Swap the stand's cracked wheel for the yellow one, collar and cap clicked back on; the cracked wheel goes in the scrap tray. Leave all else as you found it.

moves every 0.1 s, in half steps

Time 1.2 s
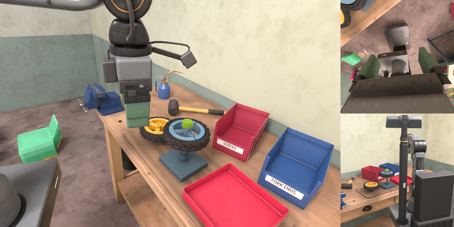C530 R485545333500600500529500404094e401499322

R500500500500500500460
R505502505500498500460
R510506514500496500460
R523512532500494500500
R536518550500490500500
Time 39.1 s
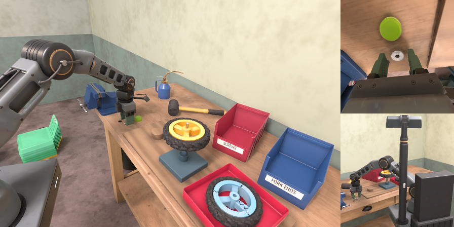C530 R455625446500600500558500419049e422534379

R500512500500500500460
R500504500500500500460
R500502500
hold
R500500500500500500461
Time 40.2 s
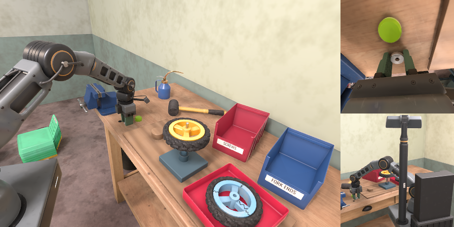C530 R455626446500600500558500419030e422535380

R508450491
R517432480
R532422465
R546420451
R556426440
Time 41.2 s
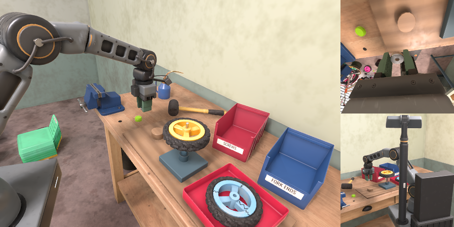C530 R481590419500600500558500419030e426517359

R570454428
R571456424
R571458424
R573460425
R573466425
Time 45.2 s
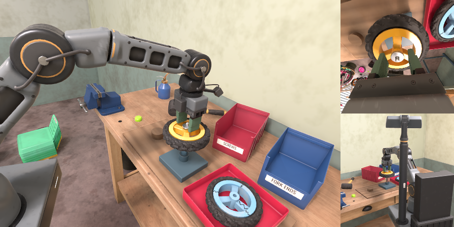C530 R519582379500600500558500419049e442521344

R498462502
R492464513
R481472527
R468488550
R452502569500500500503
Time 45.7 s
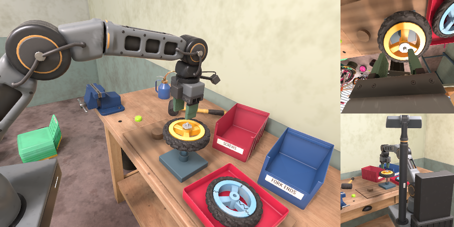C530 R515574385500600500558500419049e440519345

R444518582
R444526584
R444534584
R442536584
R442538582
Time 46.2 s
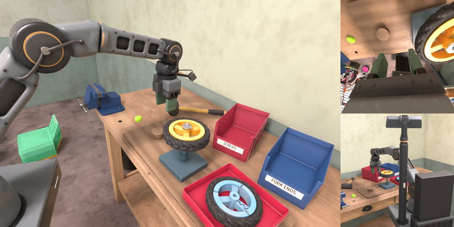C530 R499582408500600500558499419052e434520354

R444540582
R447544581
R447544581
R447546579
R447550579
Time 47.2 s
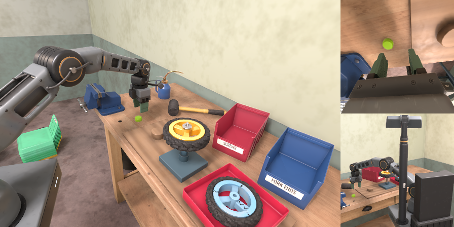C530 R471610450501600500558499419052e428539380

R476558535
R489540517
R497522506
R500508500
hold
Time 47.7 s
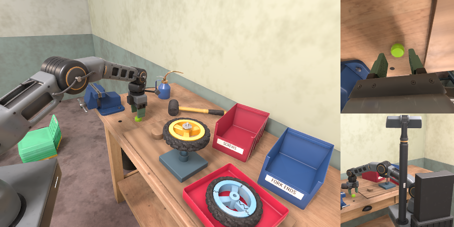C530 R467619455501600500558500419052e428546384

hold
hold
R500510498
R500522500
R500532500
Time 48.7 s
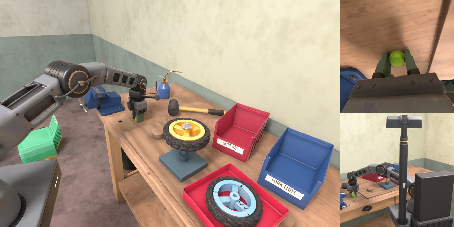C530 R467627455500600500558500419035e428549385

R500500500500500500465
hold
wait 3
R500488498
R500474498
R506452491
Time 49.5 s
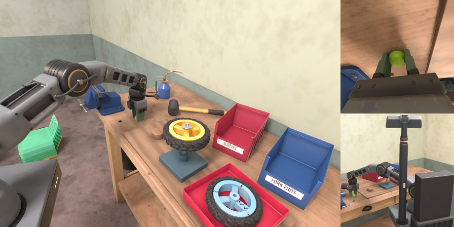C530 R467624455500600500558500419034e428548384

R513432480
R527422460
R540420442
R546426430
R548432427
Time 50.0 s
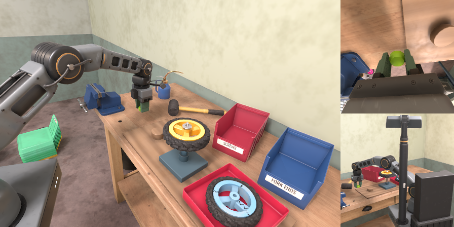C530 R475605443500600500558500419034e429533375

R551438425
R553442421
R555448420
R556450418
R556452416
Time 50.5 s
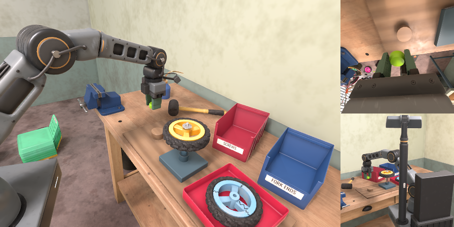C530 R490589421500600500558500419034e432523361

R558454416
R558460414
R558462414
R558464414
R561468412
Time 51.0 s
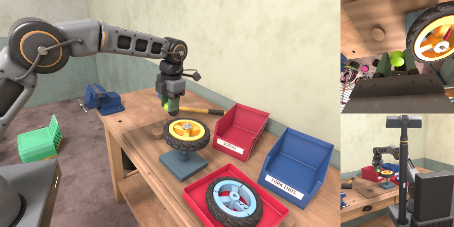C530 R506578398500600500558500419034e436519350

R558478414
R553486421
R540502440
R527514460
R513518482
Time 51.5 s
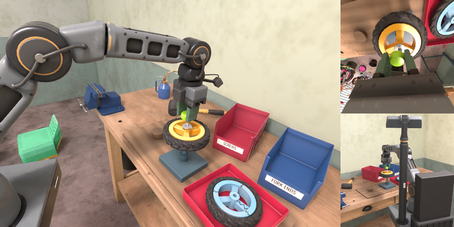C530 R518576379500600500558500419034e442520343

R505518497
hold
hold
R498500500
hold
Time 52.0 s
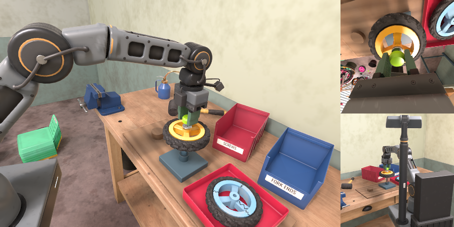C530 R519578379500600500558500419034e442520343

R500500500
hold
R500504500
R502508500
R502510498
R500510498
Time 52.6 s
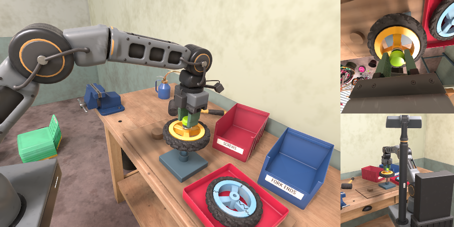C530 R519580379500600500558500419034e442521343

R500508500
hold
R500500500
hold
R500502500
R500512500
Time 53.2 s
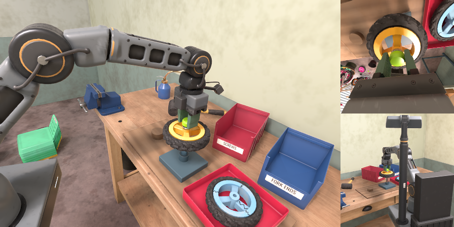C530 R519581379500600500558500419034e442521343

R500522500
R500526500
R500532500
R500536500
R502538500
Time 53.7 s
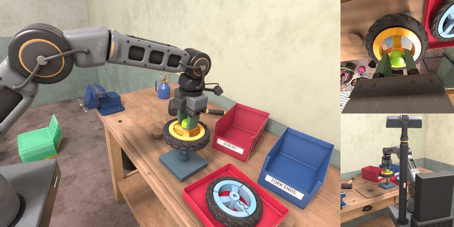C530 R519582379501600500558500419034e443521344

hold
hold
R500522500
R500508500
R500502500
R500496500
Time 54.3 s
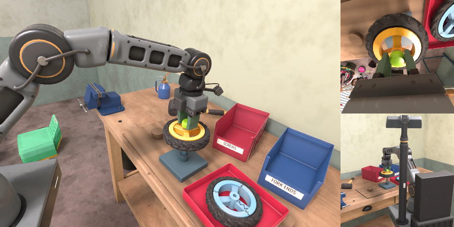C530 R519582379500600500558500419034e442521343

hold
hold
R500494500500500500519
hold
hold
hold
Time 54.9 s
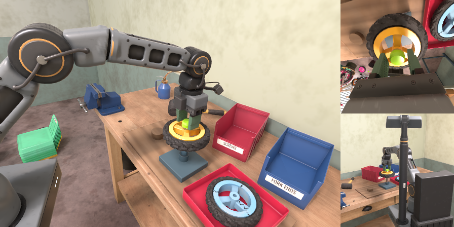C530 R519581379500600500558500419051e442520343

hold
hold
R500500500
R500490500
R500476500
R496454497
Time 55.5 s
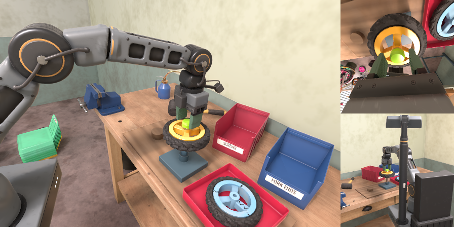C530 R519579379500600500558500419053e442520343

R493438495
R485432490
R476434484
R475452482
R479470482
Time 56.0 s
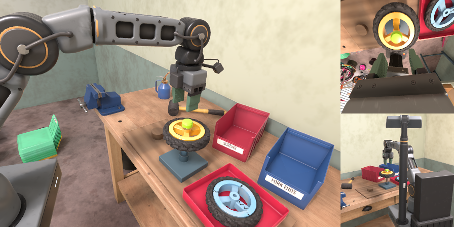C530 R514563376500600500558500419053e437515341

R487488490
hold
hold
hold
hold
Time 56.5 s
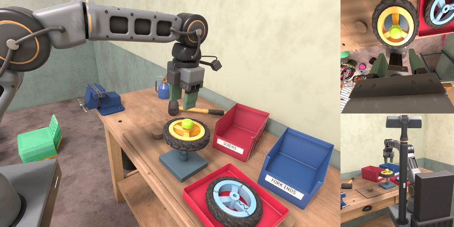C530 R513561375500600500558500419053e435514340

hold
hold
hold
hold
hold
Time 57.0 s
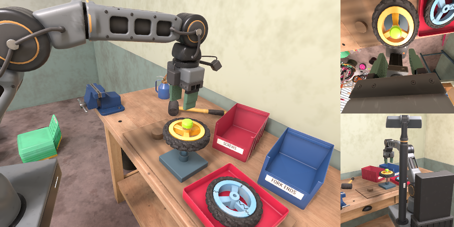C530 R513561375500600500558500419053e435514340

done
